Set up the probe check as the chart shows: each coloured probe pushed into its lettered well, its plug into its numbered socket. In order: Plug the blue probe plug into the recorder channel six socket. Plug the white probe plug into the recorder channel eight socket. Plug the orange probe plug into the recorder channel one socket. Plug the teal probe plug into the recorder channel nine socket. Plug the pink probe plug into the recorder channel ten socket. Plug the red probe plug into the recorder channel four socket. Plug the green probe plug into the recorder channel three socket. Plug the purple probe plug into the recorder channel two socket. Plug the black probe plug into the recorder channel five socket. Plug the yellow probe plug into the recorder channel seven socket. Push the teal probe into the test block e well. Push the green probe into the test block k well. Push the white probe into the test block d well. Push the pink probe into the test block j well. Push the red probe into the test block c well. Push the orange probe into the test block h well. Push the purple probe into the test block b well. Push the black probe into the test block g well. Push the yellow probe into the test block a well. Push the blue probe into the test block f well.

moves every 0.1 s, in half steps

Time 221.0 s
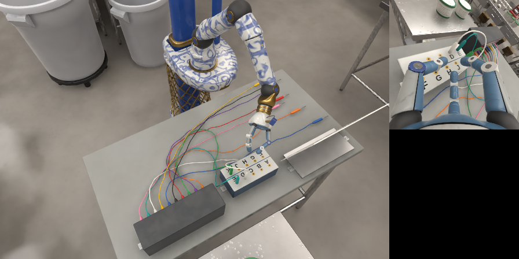C556 R547743392468549419407502537029t500477646i519512646m481511646e534662496

R551504600539524466500
R551506600539524466500
R551508600539524466500
R551510602539522466500
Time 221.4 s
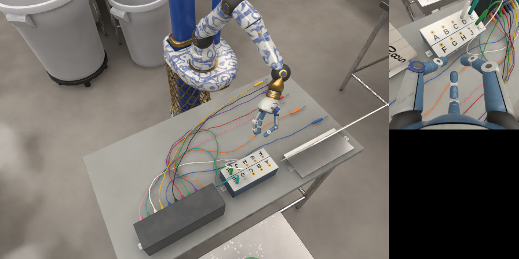C556 R558746413473575440416512553030t500477646i520512646m480511646e529656501

R553514604538522467500
R555520607535520470500
R555524610534520472500
R554526611532518473500
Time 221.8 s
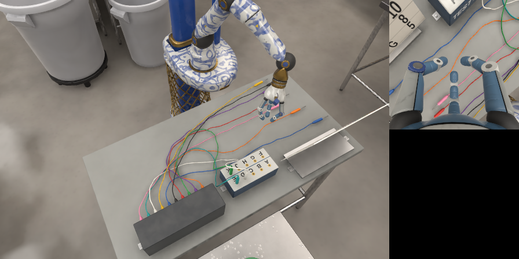C556 R570750436484592463428515567030t500477646i520512646m480511646e526653504

R554530611532518473500
R553530607532518473500
R549530599531516474500
R539530581522512480500
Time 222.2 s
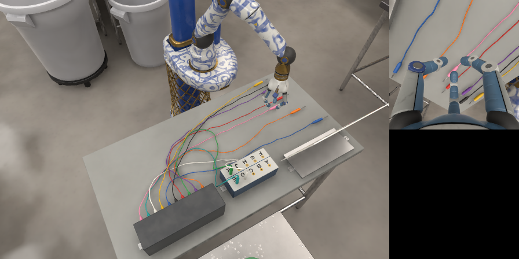C556 R581756458499599484439512578030t500477646i520512646m480511646e524651506

R530532559515510486500
R523534539510504493500
R515534525
R508520512501500499500
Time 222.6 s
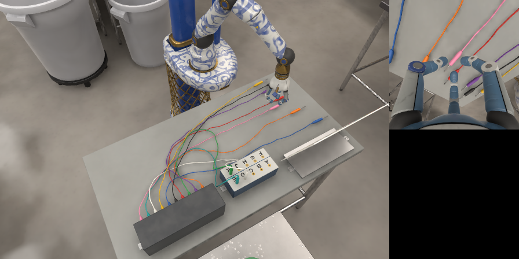C556 R586763468504599491443510581030t500477646i520512646m480511646e527653505

hold
R500500500
hold
hold
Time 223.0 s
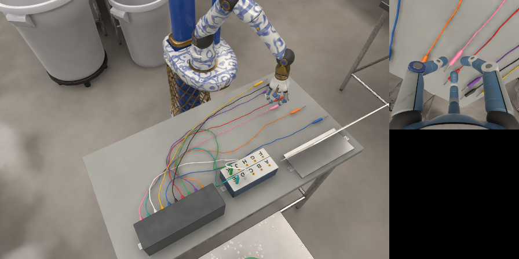C556 R587764468505599491443510581030t500477646i520512646m480511646e527653505

hold
R494520503
R488540505
R486548505
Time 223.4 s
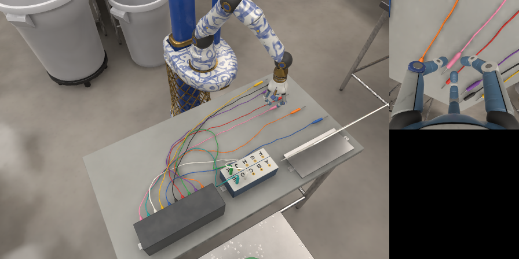C556 R585770469505599491443510581030t500477646i520512646m480511646e528654503

R488546505500498500500
R493540504
R496530501t500502500i498499500m501499500
R499520499t500505499i494497498m506497498
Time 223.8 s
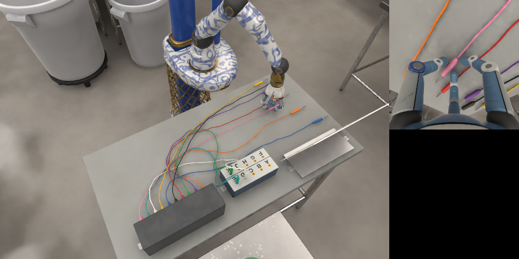C556 R584777469505599491442510581028t500478646i519511646m481511646e531657501

R500512500t500502500i499499500m501499500
R501508499t500504500i497498500m503498500
R501506499t500503501i498499501m502499501
Rt500504500
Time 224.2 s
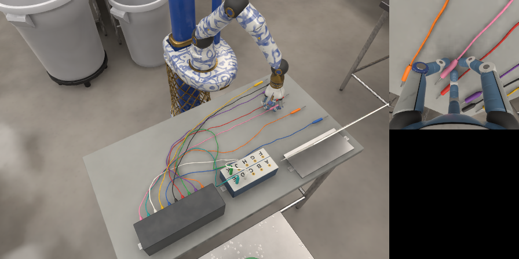C556 R584779469505599491442510581019t500482647i516509646m485509646e532658500

Rt500504500i497498501m502499501
Rt500505500i497498501m503498501
Rt500499500i501500501
Rt500505497i494496497m506497497
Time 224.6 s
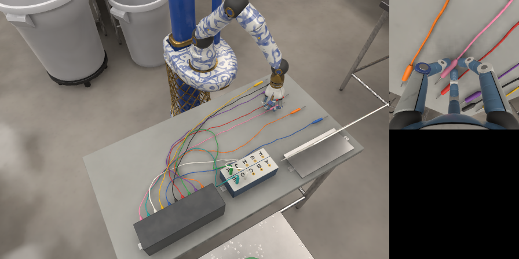C556 R584778469505599491442510581016t500484647i514508647m486508647e532658500

Rt500514492i483490489m516491490
Rt500523487i474485481m524486482
R500504500t500523487i477485483m521485484
Rt500524486i483485487m515486488
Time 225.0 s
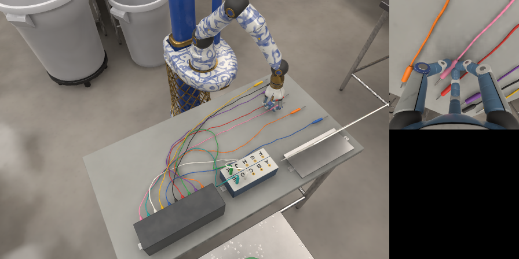C556 R584779469505599491442510581006t500486646i507507643m495507642e532658500

Ri484485487m514485488
Rt500523487i484484487m513484488
Rt500522487i485484487
hold
R500498500
R499478499497498503500i486483487m512483488
R496452493493496507500t500524485
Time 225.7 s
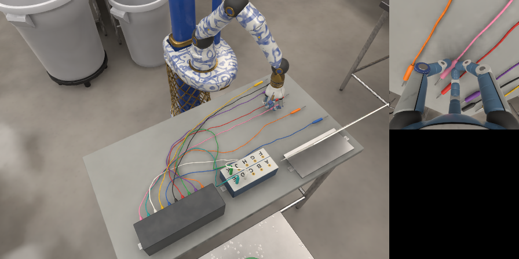C556 R584776468504599489441511580006t500486646i507507643m495507643e531657501

R487432477484494515500
R476424457475490523500t500523486i487482487m511482488
R464420435466486528500
R453418420461482534500
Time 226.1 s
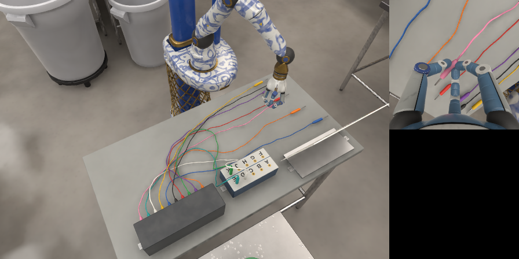C556 R578760458489595470433515572006t500486646i507507643m495507643e529652508

R447416413458482537500i488482488m510482489
R447418413457482539500
R448426412457482539500
R448436412456482538500m509481489
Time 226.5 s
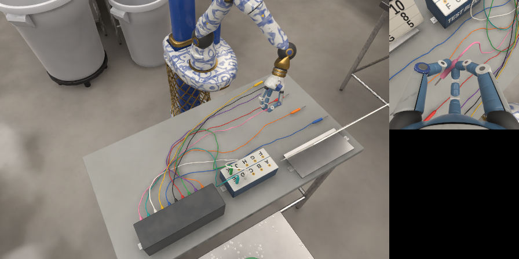C556 R566743439472577443420514558006t500486646i507507643m495507643e528650513

R445446409456482538500
R441454404458482537500t500524485i489482488m508481489
R436468396458482537500
R431480390458482537500i490481489m507481490
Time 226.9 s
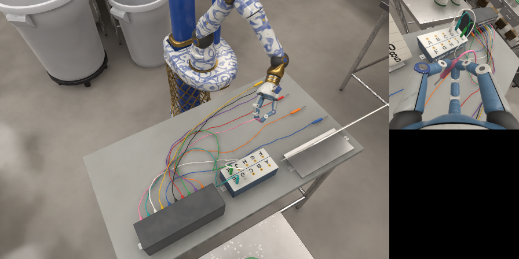C556 R555735421464552423412508546006t500485646i507507643m494506643e530651511

R429492388458482537500
R429500388459482535500
R437508394462482533500
R444512402466482528500i491481489m506481490
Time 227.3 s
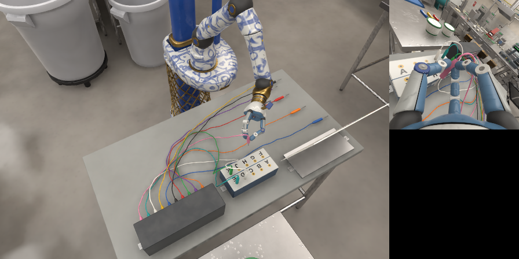C556 R539733395466516407406495534006t500485646i507506643m494506643e536659501

R457514412474486522500
R467516424481490515500
R478524444487494509500i492481490m505481491
R486530464
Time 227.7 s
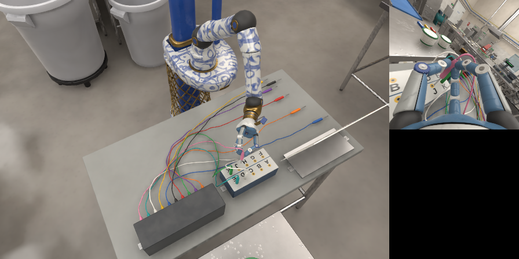C556 R533737381470501405405489530006t500485646i507506643m494506643e539670489

R492524483497498503500
hold
R499502499
hold
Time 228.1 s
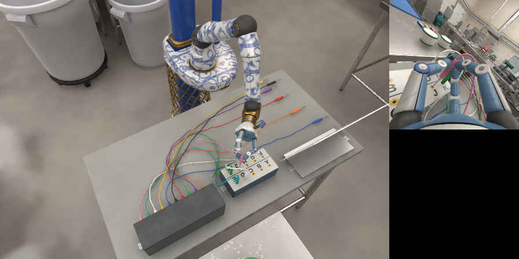C556 R532739379471500404405489529006t500485646i507506644m494506643e540674486

hold
hold
R500508500t500525484
R500518500
R497522494
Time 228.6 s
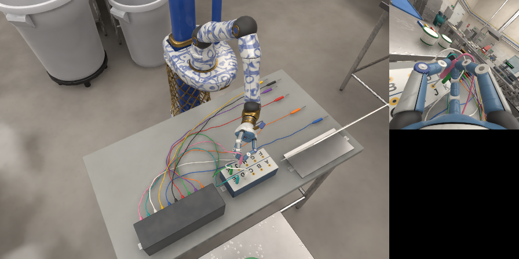C556 R532740379471500404405489529006t500485646i507506644m494506643e540675486

R493520490
R493516493
R497512500
R501506501
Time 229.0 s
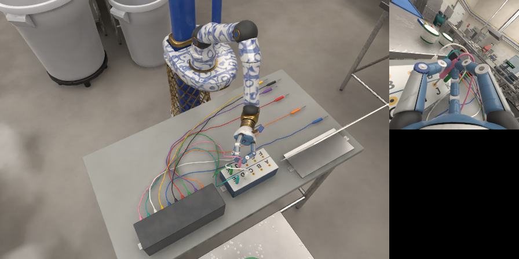C556 R532744378471500404405489529006t500485646i507506644m494506643e541678484

hold
R500500500
hold
R500500500t500533476i488479486m509480488
R501508501503500500500t500535472i485477482m513478484
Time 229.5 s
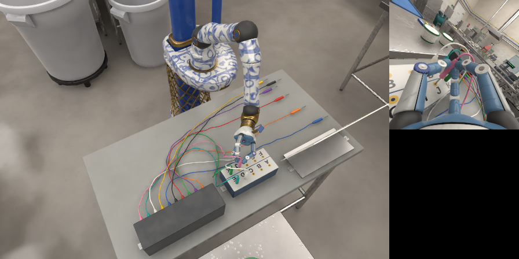C556 R532744378471500404405489529006t500485646i507506644m494506643e541678484

R500516503509500497500t500534475i484477482m513477484
R499520501517500495500t500532477i484476481
R499520501524500494500m513476483
R500520500529500493500
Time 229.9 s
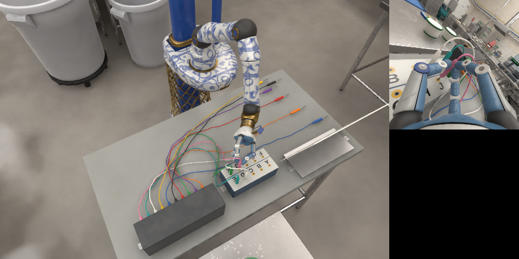C556 R532748378471510405405489528005t500486645i507506644m494506644e540676484

R500516500529500493500
R500524500520500495500i485476482m511475484e480488499
R500530500e490504493
R499536499t500528482i473482474m525482474
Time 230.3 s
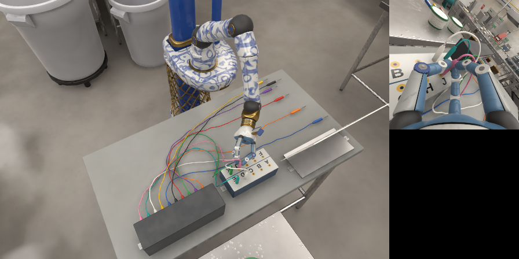C556 R532750378472522407404489527005t500486645i507506644m495506644e536673485

R497528500t500522488i478486482m520486481
R499518499506500500500t500508497i492494495m507495495
R497510500t500499500i501499500m499499500
R496504498506500500500t500498500i501499500m498500501
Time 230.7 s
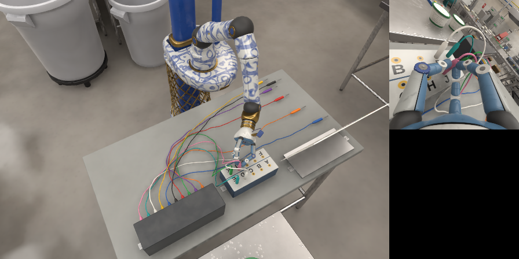C556 R532753379472524407404489526006t500486645i508508644m496507643e537674484

R496498496504500499500t500498500i501500500m497501501
R496492496t500498499i501500499m497502500
R497490497t500496500i504501500m496502500
R497490500
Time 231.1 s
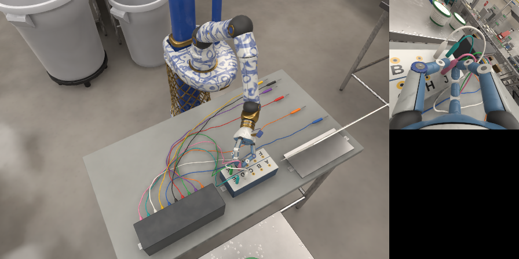C556 R532752378472526408404489526012t500482645i510509644m492508644e536673485

hold
R500498500i501500500
hold
Ri501500500m499500500
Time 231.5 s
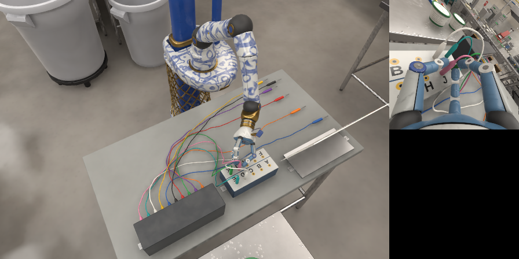C556 R532751378472526408404489526017t500480645i512509644m490509644e536672485

Ri504501501m494502501
R500496503t500499501i505501502m493502502
R505480520503502497500i505501502m493502502
R515464543506504495500t500499501
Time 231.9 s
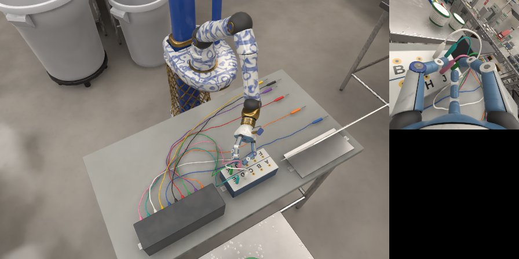C556 R532749381471527408404490527024t500479646i517510646m483511646e535670487

R533458571515510486500i502501501m497500501
R545464589523516478500t500498501i502501501m497500501
R558478601534520472500
R565492606538522467500i502501500
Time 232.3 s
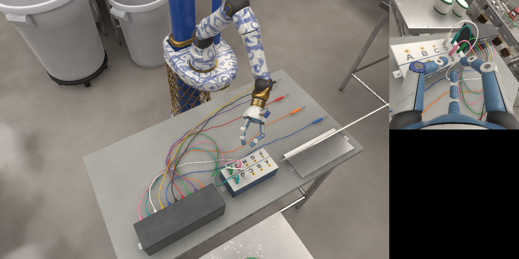C556 R542743400468548418407500536029t500477647i519511647m480511647e532658500

R571502609539524466500
R569504610539524466500
R568506609541524465500
R568510606540524463500
